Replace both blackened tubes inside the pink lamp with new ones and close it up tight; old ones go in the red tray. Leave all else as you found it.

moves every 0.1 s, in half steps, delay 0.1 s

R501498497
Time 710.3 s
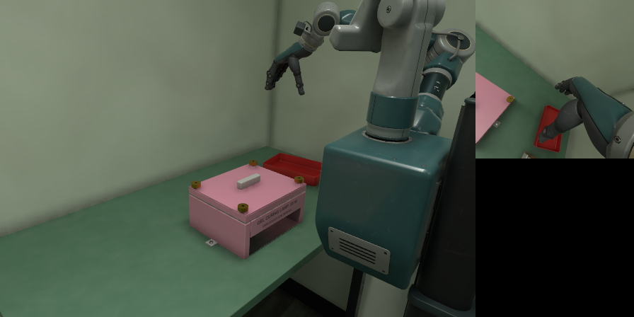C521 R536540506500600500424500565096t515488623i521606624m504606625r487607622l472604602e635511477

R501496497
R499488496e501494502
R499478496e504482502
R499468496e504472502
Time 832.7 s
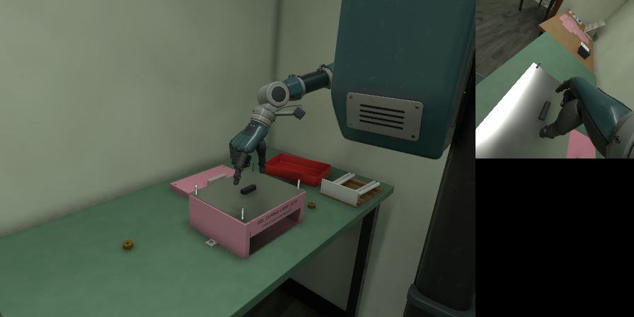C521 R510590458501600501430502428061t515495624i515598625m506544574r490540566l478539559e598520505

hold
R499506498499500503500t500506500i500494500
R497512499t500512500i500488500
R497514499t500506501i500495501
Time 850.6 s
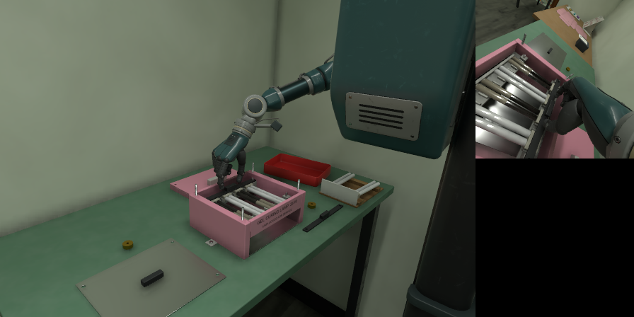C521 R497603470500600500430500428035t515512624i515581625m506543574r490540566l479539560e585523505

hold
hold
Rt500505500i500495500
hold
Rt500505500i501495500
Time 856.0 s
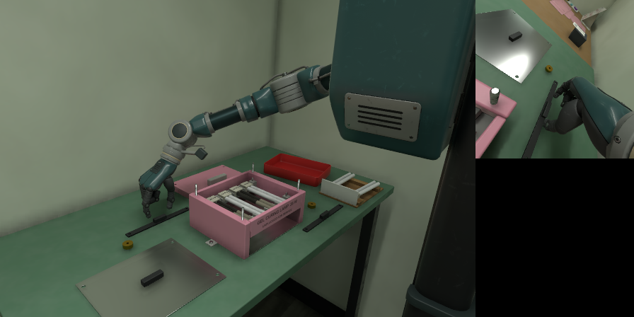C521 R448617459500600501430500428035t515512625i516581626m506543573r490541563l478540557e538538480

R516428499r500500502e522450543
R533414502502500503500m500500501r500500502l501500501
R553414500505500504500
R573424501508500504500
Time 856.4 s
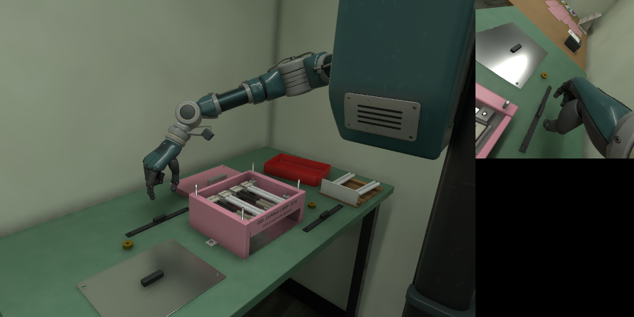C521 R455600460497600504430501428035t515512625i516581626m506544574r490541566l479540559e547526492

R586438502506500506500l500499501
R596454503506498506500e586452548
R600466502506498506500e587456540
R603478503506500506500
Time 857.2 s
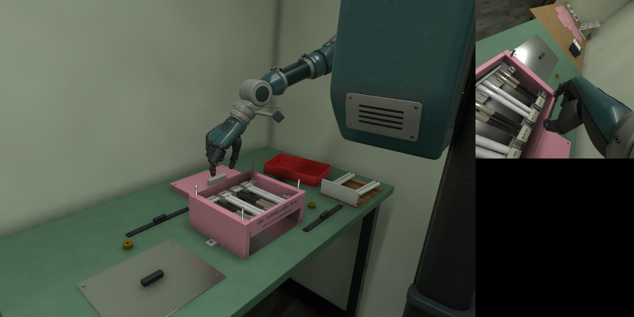C521 R498589463487598515430502428035t515512625i516581626m506544574r490540566l479539560e588512507

R593536502508498504500
R565542500506500506500
R539544498505500504500
R517528496
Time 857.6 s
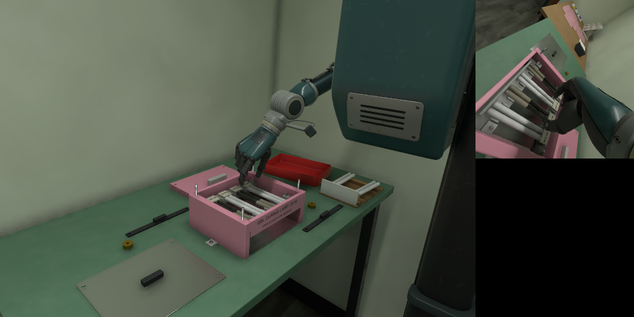C521 R513597464483597520430503428035t515512625i516581626m506544574r490540566l479539560e602516505

R503508498
Ri499501500
hold
R501500497t500503500i499497500
R499506496t500508500i500491500
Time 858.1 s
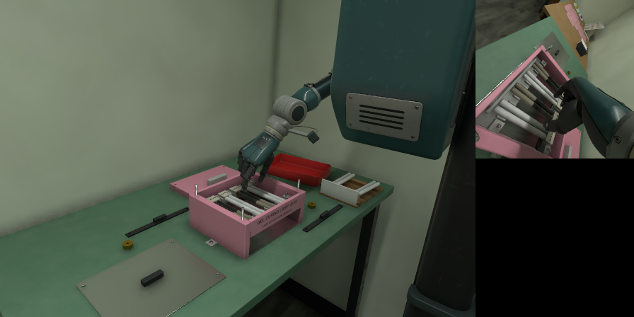C521 R513599464483597520431503428035t515512625i515581626m506544574r490540566l479539560e602516505

R499510496t500512500i500488500
R498512497t501505499i501495499m500500499r500500499
R498512497t500500499i500498500m499500500r500499500
R499512496t500503500i500498500m499500500
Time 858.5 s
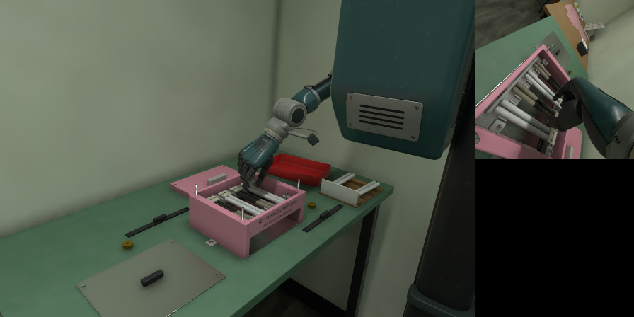C521 R513601464483597520431503428021t515521624i515571625m506544574r490540566l479539560e601517505

R501510497t500504500i500494500m500500499r500500499l500500499
R501512497t500500501i500498500m501500500r500501500l501500500
R499512496502500499500t500501500i500498500
R499516496t500501500i500501500m500500501r500500501
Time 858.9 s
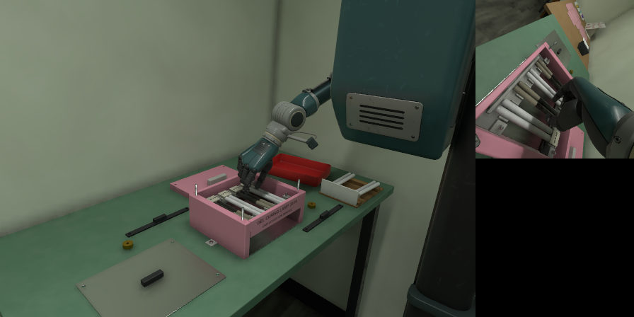C521 R513604464484597520431503428018t515522625i515568625m506543574r490540566l479539559e601519505

R501518497
R501524497
R501524497
R501516497
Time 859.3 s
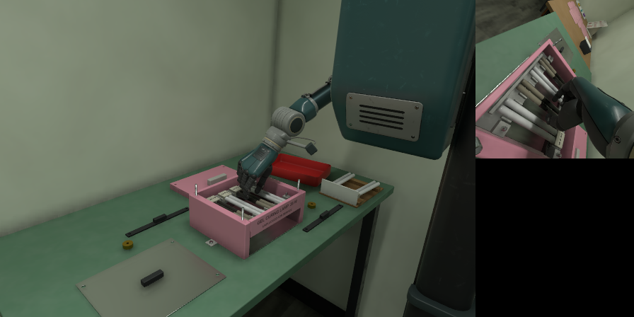C521 R513608464484597520431504428017t515524624i515569625m506543574r490540566l479539560e599522505

hold
hold
hold
Rt500505500i500495500
hold
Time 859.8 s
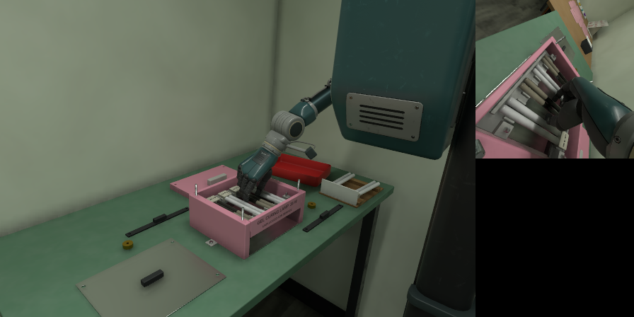C521 R513610464484597521431504428016t515525624i515568626m506543574r490540566l479539560e599522504

Ri500495500
Rt499500500i500498500
Rt500504499i500494499m500500499r500500499l500500499
Rt501509498i501490497m500500497r500500497l500500497
hold
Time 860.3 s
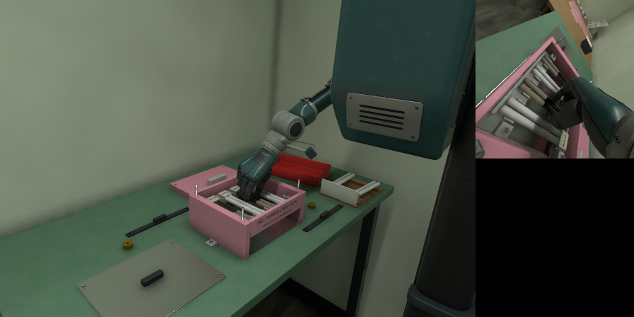C521 R513609464484597521431504428011t515528624i515565626m506543573r490540565l479539559e599522504

Rt501510498i502489497m500500497r500500497l501500497
R501500497m500500497r500500497l501501497
Rm500500497r500500497
Rm500500497r500500497l500500498
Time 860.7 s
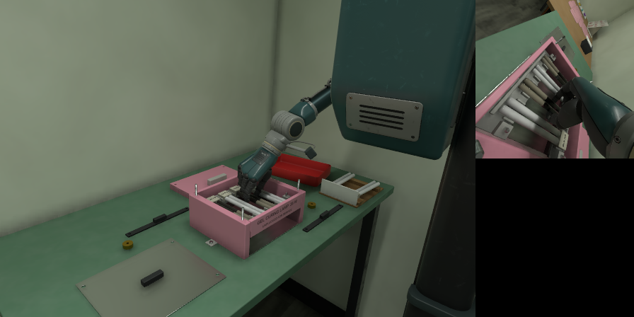C521 R513609464484597521431504428011t515528624i516565625m506544569r490540561l479540555e599522504

Rl501499500
hold
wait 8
R501494497e499490503
R501486497e502486503
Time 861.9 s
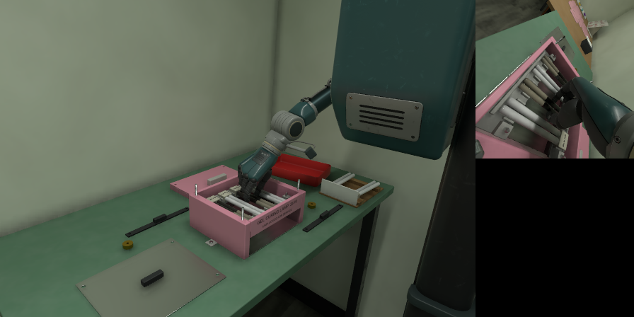C521 R513609464484597521431504428011t516529624i516565625m506543567r491540560l480539555e599521505

R501482497e504488502
R499478496e507486503
R499456496e512476504
R501432497e519466504
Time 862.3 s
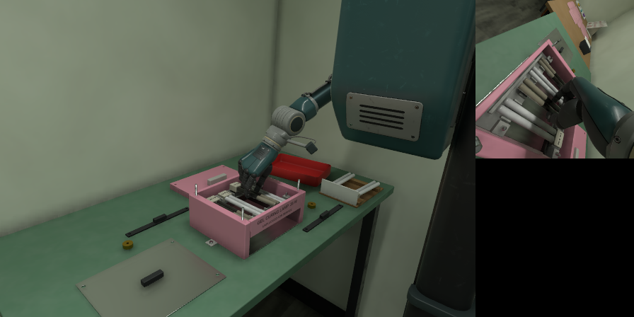C521 R513605464484597521431504428011t516528625i516565625m506543567r491540560l480539555e600520505

R506428508e528460503
R513438523500502500500e536458500
R527454547500504500500
R540468570
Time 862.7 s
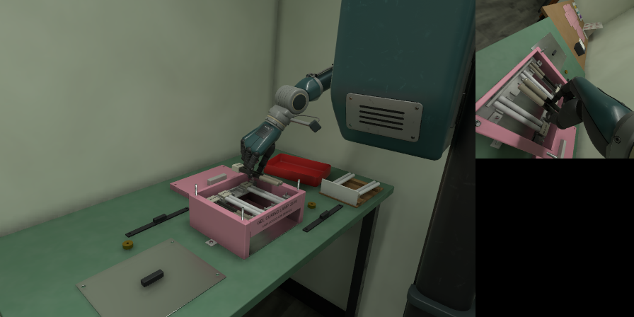C521 R516590470484596521430504429011t516528625i516565625m506543567r491540560l480539555e609510505

R547482584502502499500
R548494586502502499500
R546502587502502499500
R546508587502502499500
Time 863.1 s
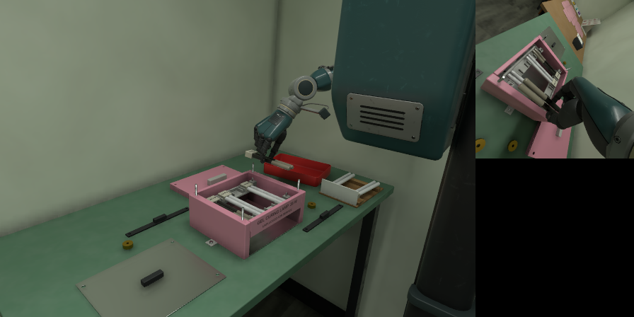C521 R526588489485596522429504430011t516528625i516565625m506543567r491540560l480539555e623507500

R548512586502502499500
R549516587502502499500
R549518587502502499500
R546520587502502499500e508496497
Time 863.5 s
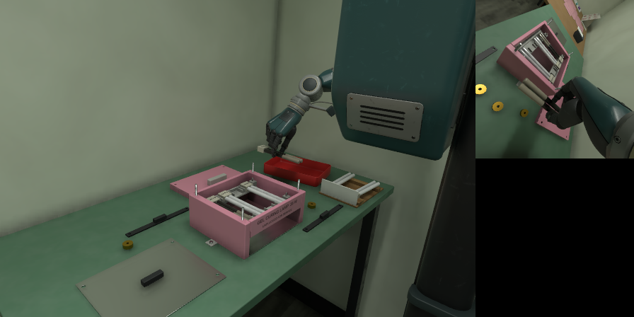C521 R537591509486596522427505431011t516528625i516565625m506543567r491540560l480539555e630507497

R545522585502502499500
R545524585502502499500
R549528583
R549528583502502499500
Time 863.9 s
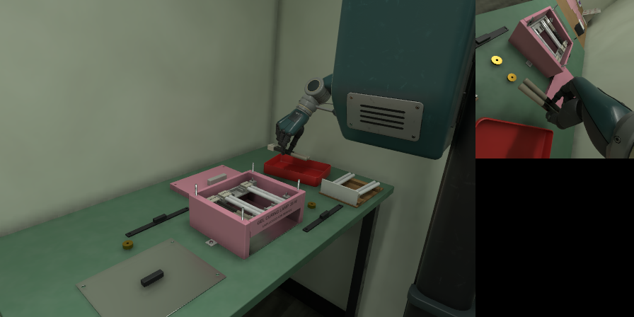C521 R548597528486597522427505432011t516528625i516565625m506543567r491540560l480539555e629508498

R546530582
R545532581502502499500
R544538579502502499500
R541540576503504498500e447532519
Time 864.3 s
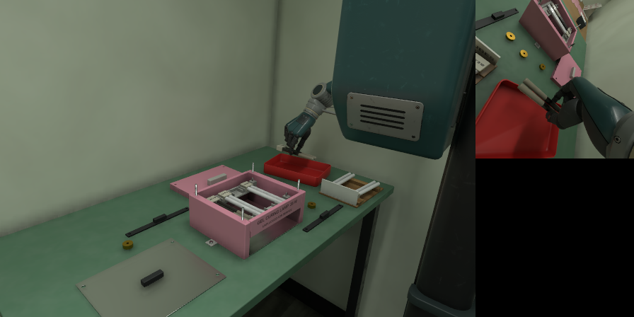C521 R558605546487597522426505433011t516528625i516565625m506543567r491540560l480539555e622513500

R532540558e452534511
R522534536e461538507
R513522513e476528504
R504504502e492512498
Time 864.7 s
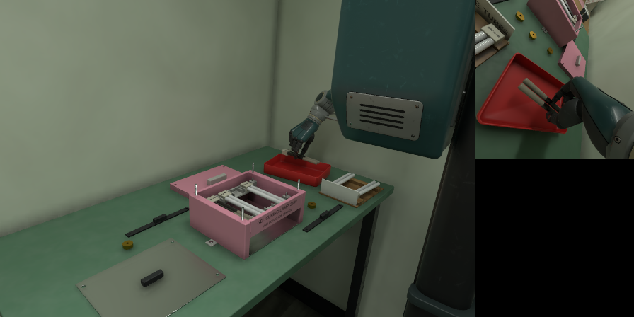C521 R563612556488596523425506434011t516528625i516565625m506543567r491540560l480539555e615519502

hold
hold
hold
hold
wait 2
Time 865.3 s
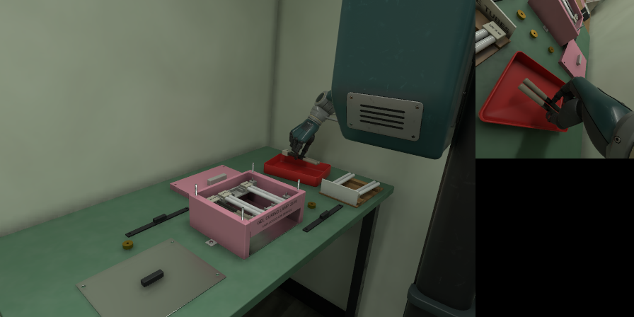C521 R563612556488596524425507435011t516528625i516565625m506543567r491540560l480539555e615520502

hold
R493516497500502500500
R489536498
R492546498e468550495
R498544497e473550492
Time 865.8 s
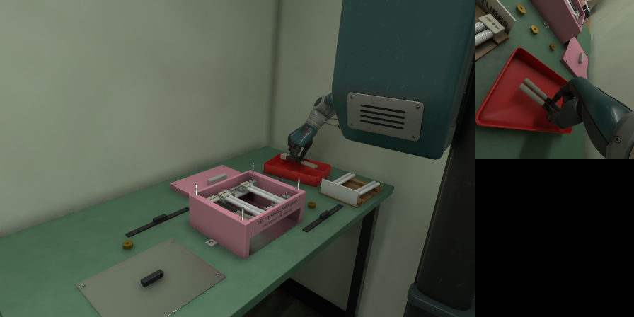C521 R561617556488596524424507435011t516528625i516565625m506543567r491540560l480539555e612522502

R503534493e478540493
R501520494
R499508496
hold
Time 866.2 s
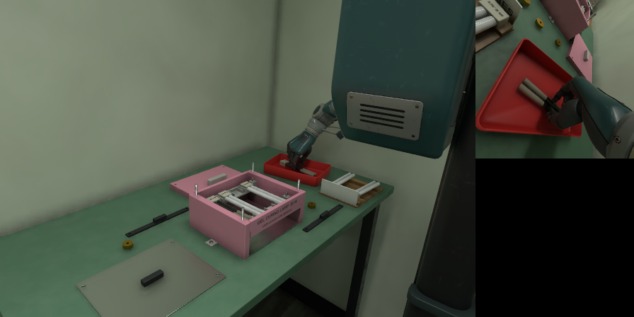C521 R561624556488596524424506435011t516528625i516564625m506543567r491540560l480539555e609530500

R501502497i501494499l500499501
Ri501495499
R501502497t501508498i501496499
Rt500502500i500498500l500501500
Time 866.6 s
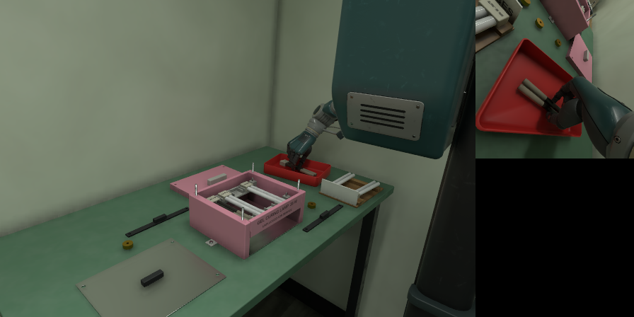C521 R561624556488596524424506435011t516528625i516564625m506543567r491540560l479538555e608530500

R501500497t500499500i499500500
Rt500499500i500501500e498510497
R501498497t500499500i500502500
R499496496t500498500i500503500l501500500
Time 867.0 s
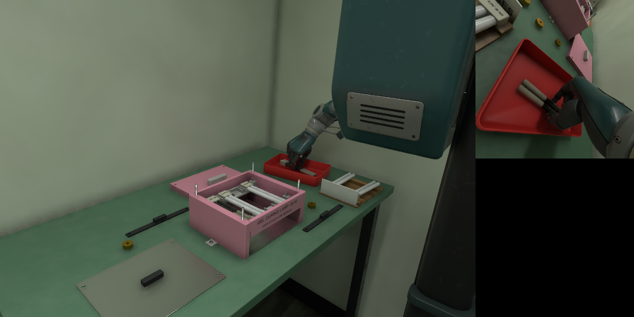C521 R561624556488596524424506435014t515525625i516565625m506543567r491540559l479539555e609531500

R499494496t500495499i500506500m500500501r500500501
R499486496t500496499i500508500m500500502r500500502l500500502
R499476496t500498499i500504500l500500503
R499468496m500500505r500500502
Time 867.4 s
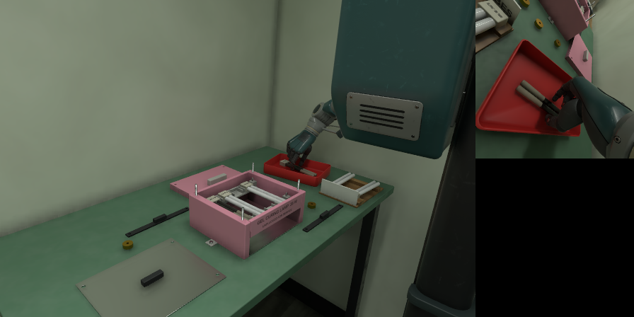C521 R561621556488596524424507435021t515521624i516572625m506543569r491540561l479539557e611529500

R501466497t500501500m500500505r500500502l500500503
R501468497l500500502
R501468494500498500500i499500500r500500502
R504468492499486496500r499500502
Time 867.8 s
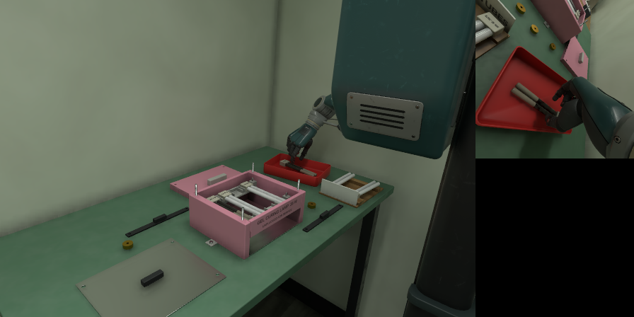C521 R561616556488596524424507435020t515522624i516572625m506543574r491540563l479539559e614526500

R510470486499474491500
R515474480498466489500r500500502
R521478474499464488500
R523482470499464488500
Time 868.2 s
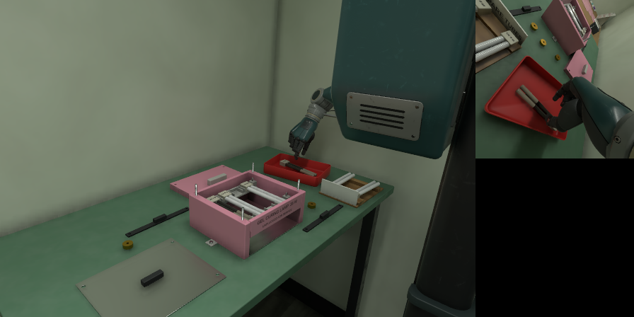C521 R565610553490597521442511419020t515522624i515572625m507543574r490540566l479539559e615522501

R526484468498464489500
R528486467498464489500
R528488467499464488500
R527492465498464487500
